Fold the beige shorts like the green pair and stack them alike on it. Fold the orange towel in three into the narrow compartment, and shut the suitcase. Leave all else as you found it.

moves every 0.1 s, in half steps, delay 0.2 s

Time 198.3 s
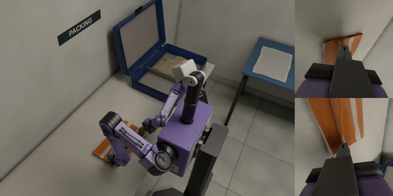C544 R509872548442576528437436544003e580794597 L462872488456576548437436544004e472749460

hold
hold
hold
hold
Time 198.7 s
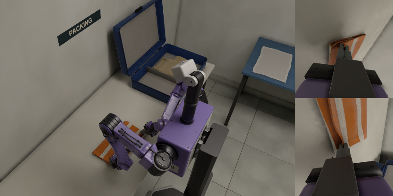C544 R511874547441575529438435544003e580795597 L463874488455575549438434543004e471751461

R497498501 L498500499
R496498500 L496500498
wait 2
L498500499
hold
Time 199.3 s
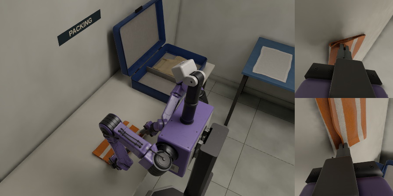C544 R510874547441575529438435544003e580795597 L463874487455575549438434543004e471751460

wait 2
R501500498500500500510 L500498500500500500510
R500500500500500500508 L500498500500500500507
hold
R500500500
